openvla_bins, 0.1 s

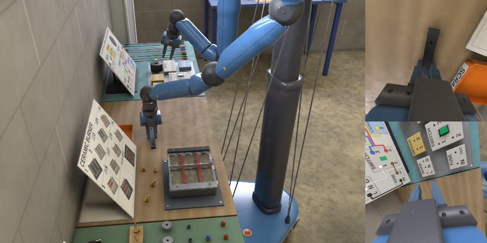R -79 -347 1938, -23 71 67, 97 24 7, 29. L -142 65 1716, 2 83 56, -99 9 -10, 21. Base. Camera 1841, -2 -83 -56

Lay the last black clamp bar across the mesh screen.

128 128 128 128 128 128 79 128 125 126 128 128 128 1 128 128 128
